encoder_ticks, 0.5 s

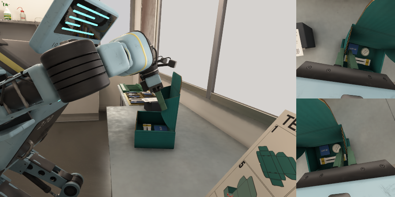R joints 150 27 -91 100 89 -89 71, 573 -95 166, 42 -1 -91, 2 -100 2, 13. L joints 148 29 -88 101 88 -91 73, 569 105 166, 41 0 -91, 1 -100 0, 12. Torso joints 250. Base. Camera 497 -709 351, 3 97 -25, 100 -2 5
3757,2357,1013,3183,3060,1032,2855,13,3738,2379,1042,3202,3050,1013,2876,12,250,0,0,2048

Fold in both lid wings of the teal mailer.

3761,2349,1009,3171,3062,1016,2899,0,3749,2372,1027,3194,3054,1005,2922,0,250,0,0,2048
